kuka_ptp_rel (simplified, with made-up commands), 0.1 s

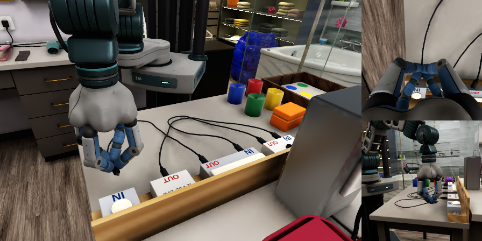R joints 10 -32 33 88 -1 58 -70, 631 137 67, 1 1 -100, -3 100 1, 6, tips 0 -11 153, 7 0 152, 0 14 155, -13 0 155. Torso joints 576. Base. Camera 908 334 360, -83 -20 -53, -26 96 5

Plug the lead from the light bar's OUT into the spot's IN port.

PTP_REL {A1 -0.48, A2 0.82, A3 1.21, A4 -1.51, A5 -0.06, A6 0.12, A7 1.06}
GRIP(0.0)
SET_thumb({thumb_x 0.0, thumb_y -6.0, thumb_z 3.0})
SET_index({index_x 8.0, index_y 0.0, index_z 5.0})
SET_middle({middle_x 0.0, middle_y 8.0, middle_z 5.0})
SET_ring({ring_x -9.0, ring_y 0.0, ring_z 6.0})
